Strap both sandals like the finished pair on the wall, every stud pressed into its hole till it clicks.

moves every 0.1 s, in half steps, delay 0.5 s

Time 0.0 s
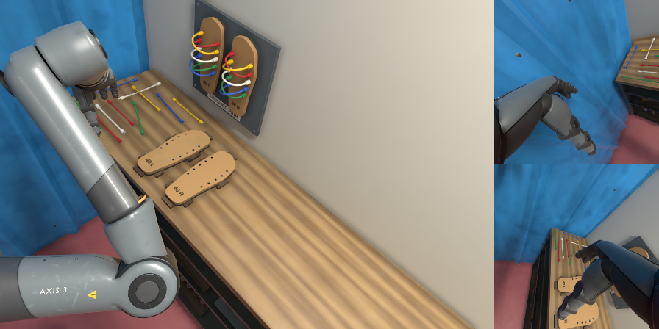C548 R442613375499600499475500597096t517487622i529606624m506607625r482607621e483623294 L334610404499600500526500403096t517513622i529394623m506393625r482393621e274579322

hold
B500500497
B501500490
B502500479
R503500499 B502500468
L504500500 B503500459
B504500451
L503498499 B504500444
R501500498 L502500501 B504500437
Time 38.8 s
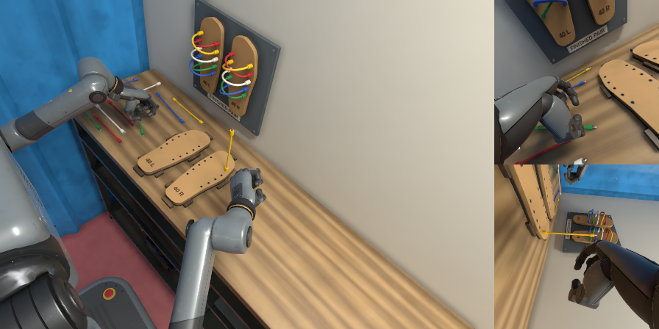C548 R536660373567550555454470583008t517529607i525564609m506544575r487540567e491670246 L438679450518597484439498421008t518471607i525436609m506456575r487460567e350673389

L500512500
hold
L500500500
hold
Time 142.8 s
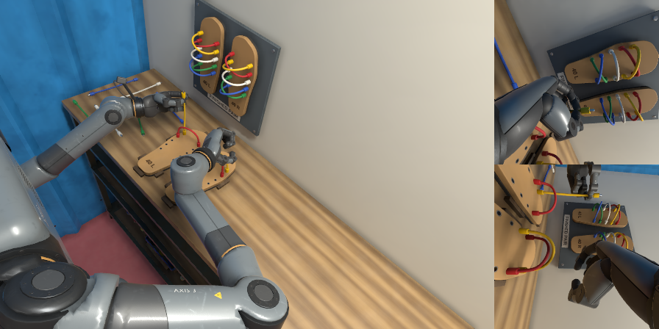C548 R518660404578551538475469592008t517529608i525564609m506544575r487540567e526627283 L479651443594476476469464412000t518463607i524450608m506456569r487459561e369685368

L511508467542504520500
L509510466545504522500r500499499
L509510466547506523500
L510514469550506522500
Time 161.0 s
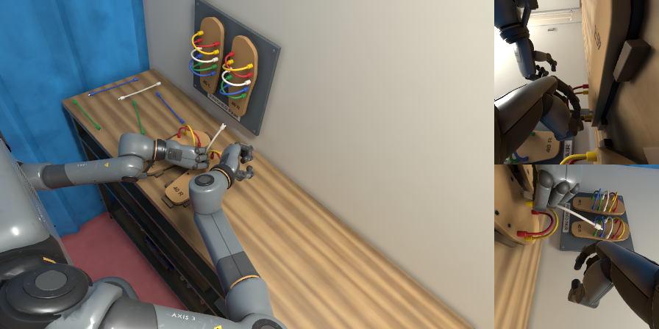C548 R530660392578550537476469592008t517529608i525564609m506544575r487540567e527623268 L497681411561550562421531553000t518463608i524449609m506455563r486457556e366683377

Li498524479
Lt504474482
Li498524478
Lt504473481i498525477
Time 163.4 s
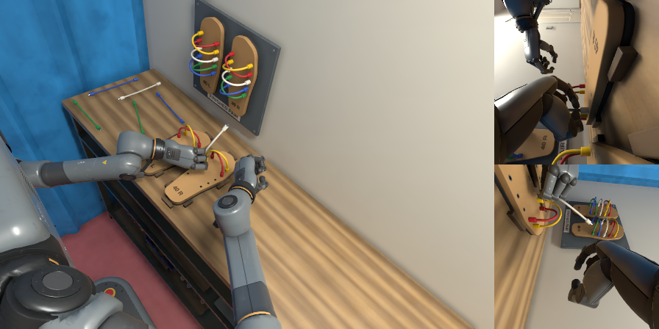C548 R541660382569549553457469585008t517529608i525564609m506544575r487540567e523620250 L495682411559553560420531552008t517471607i526436608m506457572r487460564e364682378

R498498499 L462484473482492495500t500499500
L466482482467488489500
L474484498452482484500
L480486512443478479500
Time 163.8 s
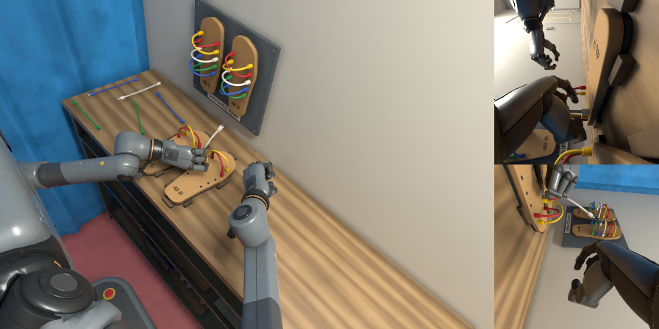C548 R544661380567550555454469583008t517529608i525564609m506544575r487540567e521622247 L493681408559554560420531551016t517476608i526431609m506456575r487460567e361682376

L484486517438480476500
L486484518436482475500
L489484517436482475500e508502468
L490484515438482476500e499500486
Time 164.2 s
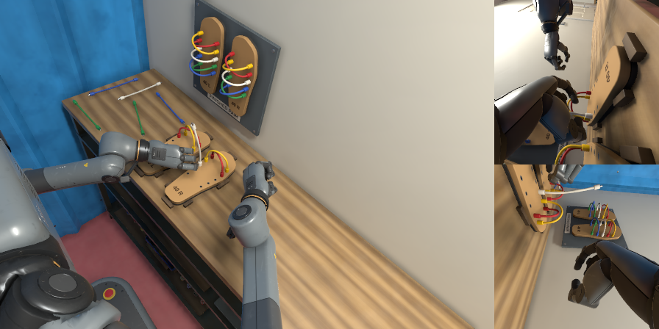C548 R544660380567550555454469583008t517529608i525564609m506544575r487540567e521622247 L485678404559562551419548535015t517476608i526432609m506456575r487460567e357683365

L491482513436484475500e495498497
L493482512436486475500e493498501
R500500500 L496482512434488474500e495498502
L497482510434488474500e496498498
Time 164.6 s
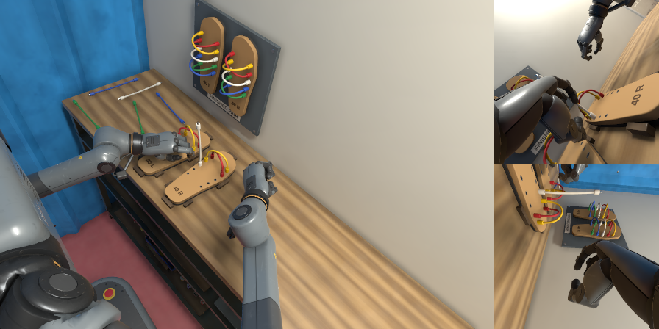C548 R544660380567550555454469583008t517529608i525564609m506544575r487540567e521622247 L483675407566570527428569494015t517476608i526432609m506456575r487460567e358684356

L500478509434488474500e499500497
L503478508434490474500e504502497
L503476506435492473500e507502495
L506476506434492472500e509502491
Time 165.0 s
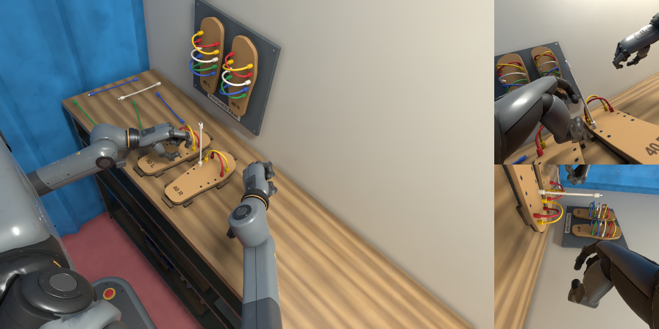C548 R544660380567550555454469583008t517529608i525564609m506544575r487540567e521622247 L481671409577564501444568453015t517476608i526432609m506456575r487460567e357683356

L507474504433492473500e514504491
L510472503433494473500e517506489
L512472502433496473500e522506489
L513470500433496473500e525504486
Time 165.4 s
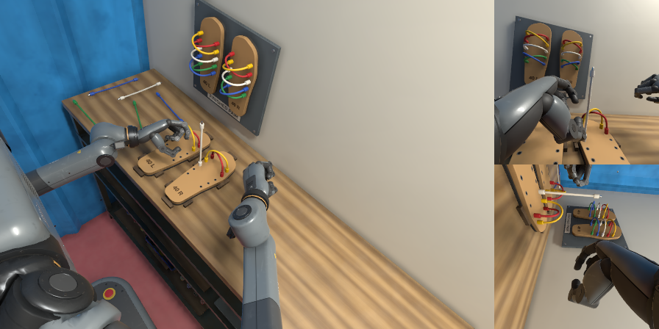C548 R544660380567550555454469583008t517529608i525564609m506544575r487540567e521622247 L482665410589541480461545420015t517476608i526432609m506456575r487460567e357684355

L516470499436496475500e528506485
L522472498441496478500e532506490
L528480494455498483500e536506492
L533486493472498490500e537504495
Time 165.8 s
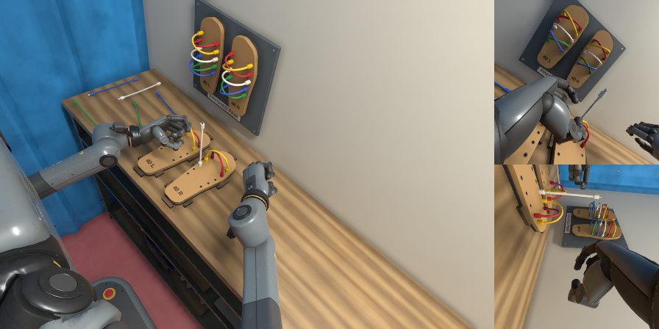C548 R544660380567550555454469583008t517529608i525564609m506544575r487540567e521622247 L484658410595509470470506405015t517476608i526432609m506456575r487460567e361684353

L529494493487500495500e527502501
L521498495e516502504
L511500497e507502504
Le502500501
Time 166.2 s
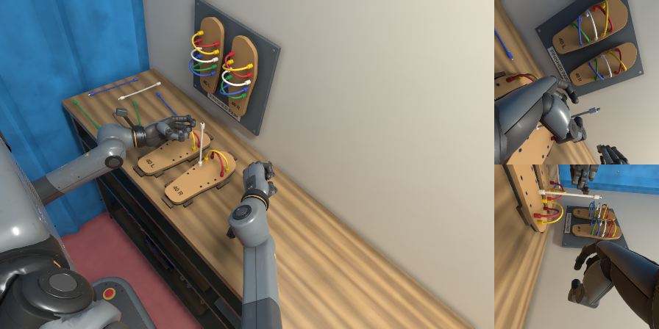C548 R544660380567550555454469583008t517529608i525564609m506544575r487540567e521622247 L489651410595481475470470409015t517476608i526432609m506456575r487460567e368686351

hold
hold
L506502501497500501500t500498500i500503500e507502504
L515504501495498502500t500496500i500505500e512502507
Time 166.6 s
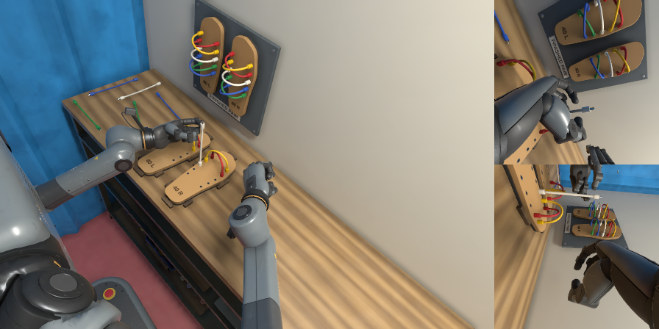C548 R544660380567550555454469583008t517529608i525564609m506544575r487540567e521622247 L494650409594477476469466411015t517476608i526432609m506456575r487460567e372686351

L513504500t500496500e509502509
L506502501498500499500t500497500i500505500e502500510
L502500501i500505500
Lt500498499i500505500
Lt500498500i500505500
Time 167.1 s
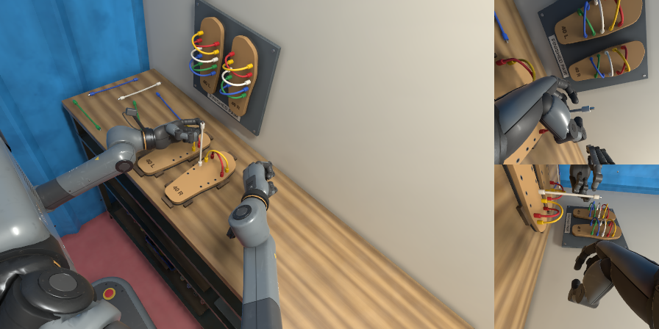C548 R544660380567550555454469583008t517529608i525564609m506544575r487540567e521622247 L495651409594477476469464412014t517475608i526433609m506456575r487460567e373686352

Lt500497500i500505500
Lt500497500i500505500
Lt500496500i500505500
Lt500496500i500505500
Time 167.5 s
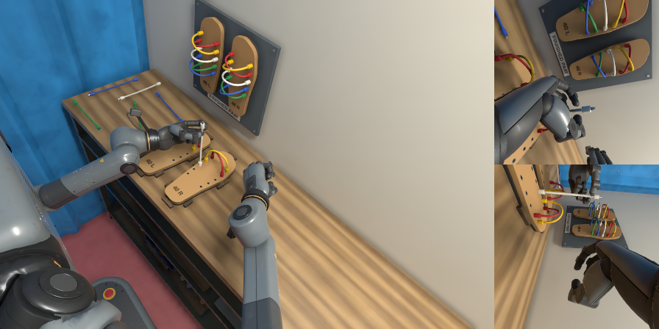C548 R544660380567550555454469583008t517529608i525564609m506544575r487540567e521622247 L497651409594477477469463412007t517471608i525440609m506456575r487460567e374687353

Lt500496500i500505500
Lt500495499i500505498
Lt500498499i500502499
Lt501487493i499512492m500500498r500500498
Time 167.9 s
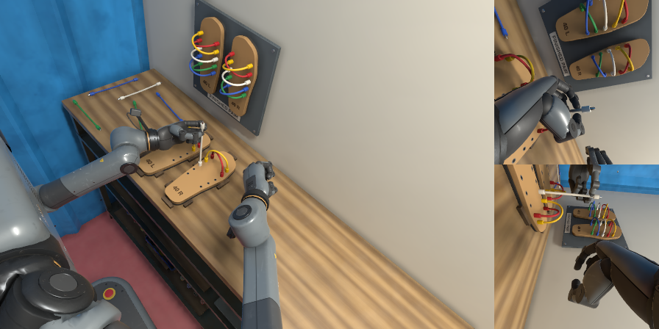C548 R544660380567550555454469583008t517529608i525564609m506544575r487540567e521622247 L497651409594477477469463412000t517468608i525446609m506456575r487460567e374687353

Lt503477486i498521483m500500497r500500497
Lt505470479i498526475r500500497
Li498526476m500500497r500500497
Lm500500497r500500497
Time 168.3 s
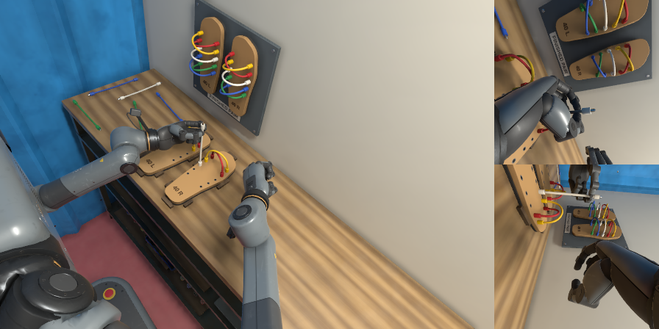C548 R544660380567550555454469583008t517529608i525564609m506544575r487540567e521622247 L497651409594477477469463412000t518466609i524448610m506456575r487460567e374687353

Lt505472481m500500497r500500497
L501500498502500501500i498526477m500500497r500500497
L506500489514502507500m500500497r500500497e491500520
L512502481527504514500m500500497e485500542
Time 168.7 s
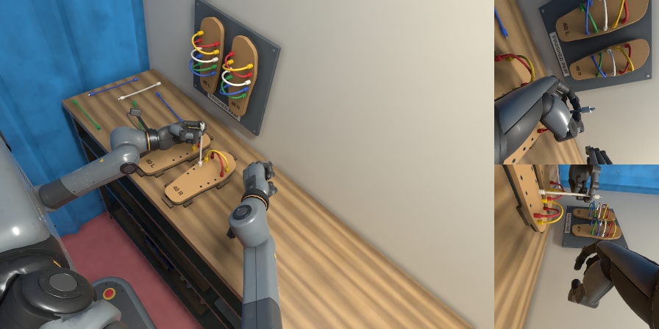C548 R544660380567550555454469583008t517529608i525564609m506544575r487540567e521622247 L497651409594477477469463412000t518465608i524448609m506456572r487460564e374687353

L514502478535504516500m500500497r500499498e482498556
L515504476536504517500m500500497e485496553
L517506473540506519500m500499498
L516508470543508521500r500499499
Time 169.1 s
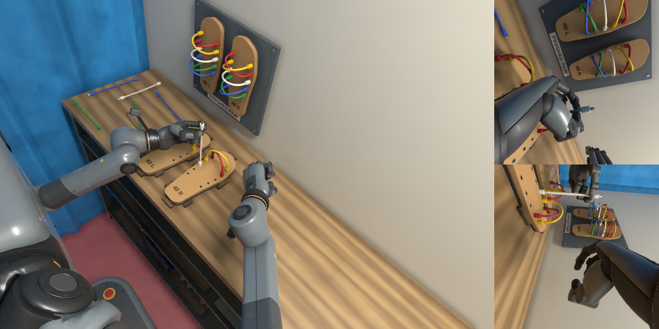C548 R544660380567550555454469583008t517529608i525564609m506544575r487540567e521622247 L497651408595478476470465412000t518465607i524448609m506456568r487460560e373687355

L515510472546508520500e501496532
L517512473546508520500r500499499e504496536
L517514473548510521500r500499499
L516516474551510523500
